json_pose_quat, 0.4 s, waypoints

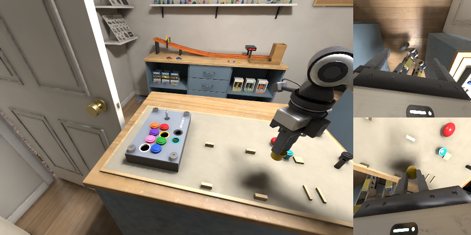R 281 -377 125, 0 0 -100, 6 -100 0, 23. L 250 359 195, 0 0 -100, 71 -70 0, 110. Base. Camera 122 -29 417, 76 -27 -59, -34 -94 0
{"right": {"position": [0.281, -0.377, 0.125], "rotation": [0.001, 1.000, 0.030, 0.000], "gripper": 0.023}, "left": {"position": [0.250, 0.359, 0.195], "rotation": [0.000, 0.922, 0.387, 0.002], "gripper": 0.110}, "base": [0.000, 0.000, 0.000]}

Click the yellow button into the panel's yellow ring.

{"right": {"position": [0.381, -0.261, 0.125], "rotation": [0.001, 0.998, 0.064, 0.000], "gripper": 0.017}, "left": {"position": [0.250, 0.359, 0.194]}}
